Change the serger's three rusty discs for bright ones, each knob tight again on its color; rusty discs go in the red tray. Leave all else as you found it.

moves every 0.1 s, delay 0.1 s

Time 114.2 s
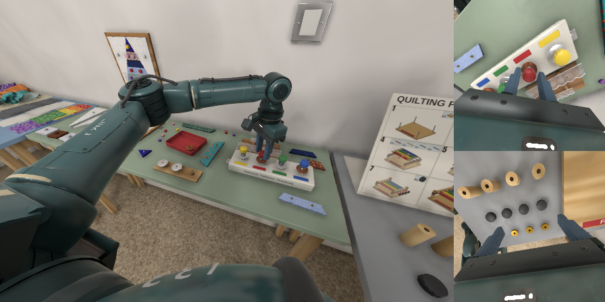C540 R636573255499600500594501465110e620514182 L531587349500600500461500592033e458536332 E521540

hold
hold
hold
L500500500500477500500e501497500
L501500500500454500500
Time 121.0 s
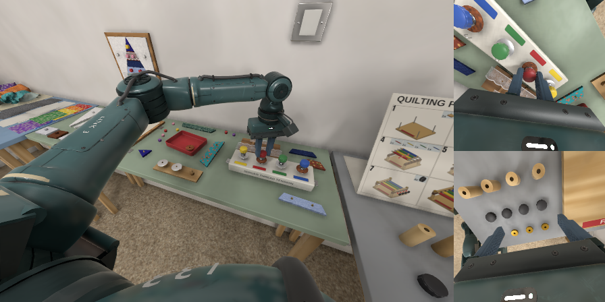C540 R637573255499600500594501465110e620514182 L531587349500600500404500473026e458534332 E521540

L500500500500443500500
L500500500499443500500e499495499
L500500500499443500500
L500500500499444500500
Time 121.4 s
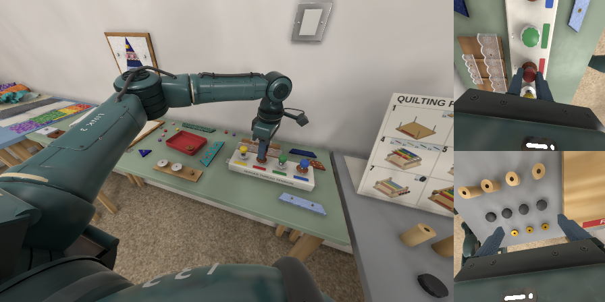C540 R636573255499600500594501465110e620514182 L531586349500600501456501410026e458531331 E521540

L500500500499443501500
L500500500499443500500e501494499
L500500500499443500500
L500500500499443500500
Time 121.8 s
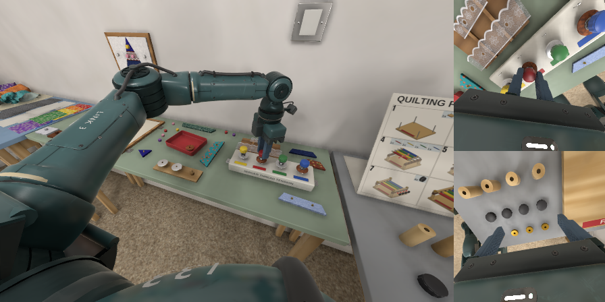C540 R637573255499600500594501465110e620514182 L531586349500600501537501407026e458530331 E521540

L500500499499444500500e500495499
L500500499499444500500
L500500499499444500500
L500500499499443500500e500493498
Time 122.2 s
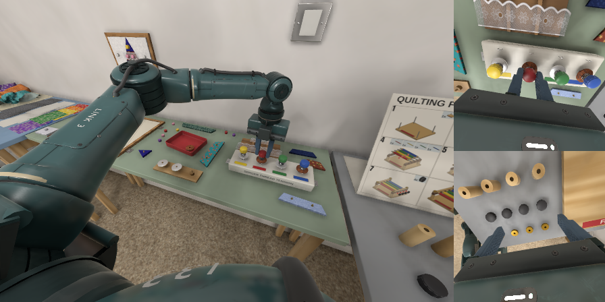C540 R637573255499600500594501465110e620514182 L531587349500600501594500465026e458528331 E521540

L500500499500444500500
L500500499500444500500
L500500499499443500500e501493498
L500500499499444500500
